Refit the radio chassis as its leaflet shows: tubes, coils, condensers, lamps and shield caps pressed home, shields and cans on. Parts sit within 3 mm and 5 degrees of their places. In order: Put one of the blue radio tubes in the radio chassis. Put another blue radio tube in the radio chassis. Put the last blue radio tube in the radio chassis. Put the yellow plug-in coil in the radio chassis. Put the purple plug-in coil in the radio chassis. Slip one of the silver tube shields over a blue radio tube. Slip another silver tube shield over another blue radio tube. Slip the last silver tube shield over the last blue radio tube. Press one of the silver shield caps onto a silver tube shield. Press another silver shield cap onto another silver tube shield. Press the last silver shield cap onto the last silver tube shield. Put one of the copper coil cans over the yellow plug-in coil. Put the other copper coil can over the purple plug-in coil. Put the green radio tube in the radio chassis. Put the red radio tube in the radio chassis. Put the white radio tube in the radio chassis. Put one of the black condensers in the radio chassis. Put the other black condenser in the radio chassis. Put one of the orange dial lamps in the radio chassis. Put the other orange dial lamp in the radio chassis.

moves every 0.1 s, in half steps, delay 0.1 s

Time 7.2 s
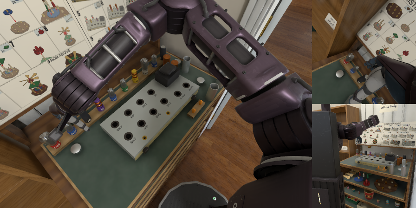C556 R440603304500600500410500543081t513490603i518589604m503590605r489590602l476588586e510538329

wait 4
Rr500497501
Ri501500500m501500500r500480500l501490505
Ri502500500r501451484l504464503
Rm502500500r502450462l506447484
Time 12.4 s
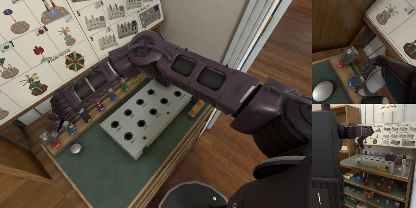C556 R416636317500600500406500535045t513511605i520568605m505568605r492534556l482533550e495562320

hold
hold
hold
Rt500506500i500495500m500495500
R502502496
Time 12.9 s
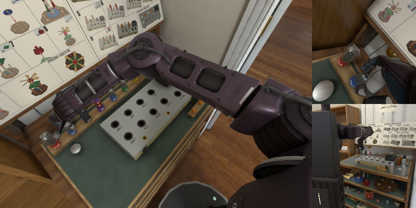C556 R416636317500600500406500535043t513512605i520567605m505567605r492534556l482533550e495562320

Ri500495500m500495500
Rt500504500i500495500m500495500
Rt500504500i500495500m500495500
Rt500504500i500495500m500495500
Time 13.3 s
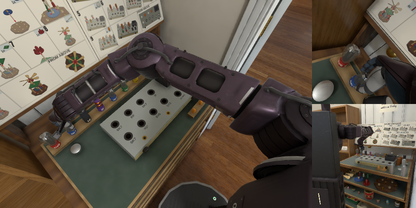C556 R416636317500600500406500535030t513518605i520560605m505560605r492534556l482533550e495562320

Rt500505500i500495500m500495500
Rt500505500i500495500m500495500
Rt499500500i500495500m500499500
Rt500502499i500499499m500498499
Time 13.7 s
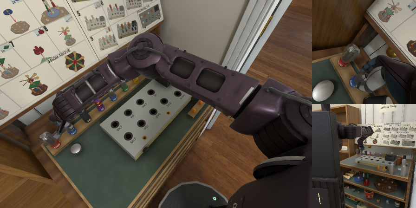C556 R416636317500600500406500535024t513520605i520555606m505557606r492534556l482533550e495562320

Rt501516496i499494498m500493497r500500499l500500499
Rt503528490i499489496m499488495r500500497l500500498
Rt502526491l501500498
Ri498488496m499487495r500500497l501500498
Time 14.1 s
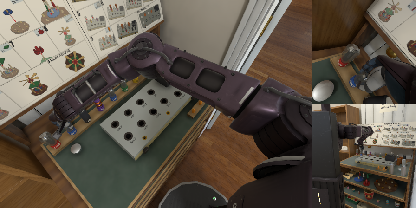C556 R416636317500600500406500535020t513523604i520555605m505556605r492534553l482533548e495562320

Rt502523492l501500498
R502502496t502524491r500500498
Rr500500498l500500498
hold
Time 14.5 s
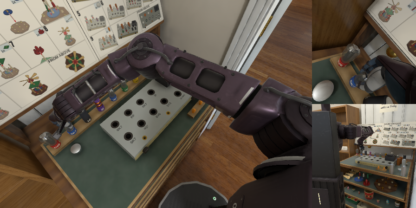C556 R416636317500600500406500535020t513523604i519555605m504556605r492533551l483533546e495562320

R503504495t502526490i499487496m500486494r500500498l500500498
Rr500501498
R504494497t502527489i498486495l500501498
R504478497t503529488i497485495m500485493
